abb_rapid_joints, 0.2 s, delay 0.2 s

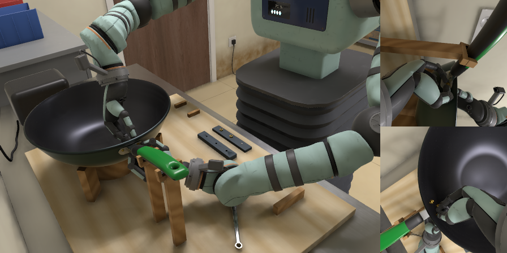R joints 72 36 -56 75 107 -82 154, 580 -17 1017, 2 89 -46, 24 -45 -86, 0, tips 10 37 103, 18 44 104, 3 48 104. L joints 48 27 -65 67 -120 -40 -23, 579 -4 1004, 12 -74 66, -86 26 45, 0, tips 15 -28 90, 20 -45 92, 5 -36 58. Torso joints 301. Base. Camera 831 484 1397, -52 -65 -56, -75 66 -7
T_ROB_R: MoveAbsJ [72.1,35.7,-56.2,75.4,106.6,-82.3,153.8], vmax, fine, tool0;
T_ROB_R: g_MoveTo 0.0;
T_ROB_R: Set_thumb [9.6,36.7,102.7];
T_ROB_R: Set_index [18.0,44.1,104.3];
T_ROB_R: Set_middle [2.8,48.3,104.4];
T_ROB_L: MoveAbsJ [48.3,27.4,-64.6,66.6,-119.7,-40.1,-22.8], vmax, fine, tool0;
T_ROB_L: g_MoveTo 0.0;
T_ROB_L: Set_thumb [15.3,-28.4,90.3];
T_ROB_L: Set_index [19.8,-45.3,91.6];
T_ROB_L: Set_middle [5.3,-36.5,57.7];
Set_torso [300.6];
Set_base [0.0,0.0,0.0];

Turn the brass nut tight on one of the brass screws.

T_ROB_R: MoveAbsJ [72.2,35.3,-56.3,75.0,106.4,-82.2,153.7], vmax, fine, tool0;
T_ROB_R: Set_thumb [11.1,37.6,102.0];
T_ROB_R: Set_index [17.7,44.0,103.9];
T_ROB_L: MoveAbsJ [54.8,36.3,-72.7,77.7,-114.8,-25.7,-3.6], vmax, fine, tool0;
T_ROB_L: g_MoveTo 9.2;
T_ROB_L: Set_thumb [16.3,-24.4,90.3];
T_ROB_L: Set_index [18.4,-54.9,92.0];
T_ROB_L: Set_middle [5.3,-36.5,60.0];
